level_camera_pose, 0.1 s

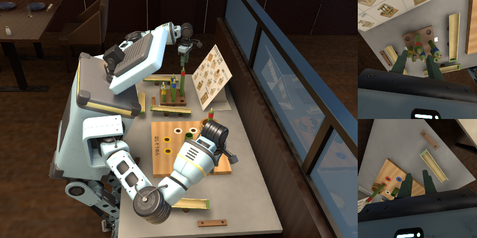R 179 873 761, 12 98 14, -51 18 -84, 26. L 82 917 1647, 0 100 -1, -43 -1 -90, 45. Base. Camera 1193, 3 64 77, 100 -5 0
R545718440512598514449518416026 L521729662500600499457499410045 B500500500

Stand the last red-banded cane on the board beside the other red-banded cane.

L520732661
